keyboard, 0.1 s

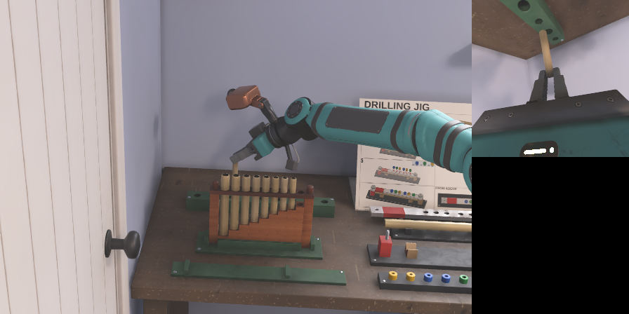R 33 848 1744, -72 63 30, -39 0 -92, 13. Camera 1008, 2 44 90, 100 -3 0

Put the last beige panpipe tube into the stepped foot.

> d16 r10 s14 x13
